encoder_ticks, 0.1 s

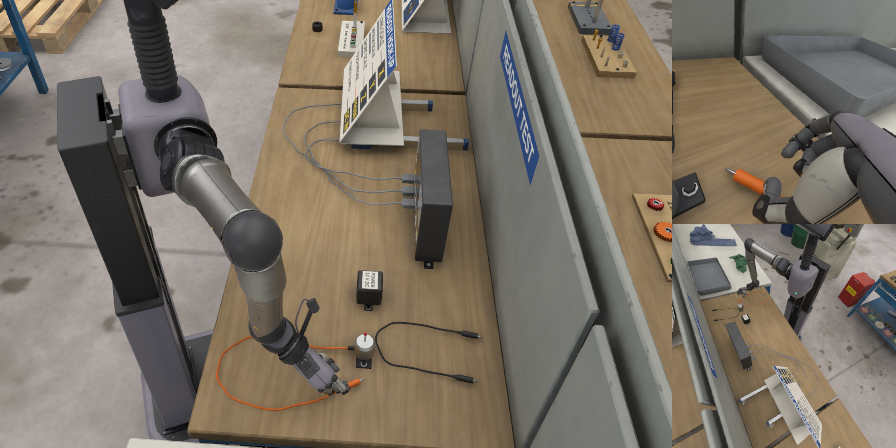R joints 146 69 -50 122 -26 61 37, 267 -459 47, 58 9 -81, 16 -99 0, 13, tips 14 21 90, 14 58 92, 5 37 62, -8 34 56. Torso joints 844. Base. Camera 49 -1067 1135, 22 67 -71, 95 -32 0
3710,2836,1481,3433,1757,2739,2469,13,14,21,90,14,58,92,5,37,62,-8,34,56,844,0,0,2048

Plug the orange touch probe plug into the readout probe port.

3707,2843,1484,3427,1753,2739,2467,14,14,21,90,15,57,91,5,37,62,-8,34,56,844,0,0,2048
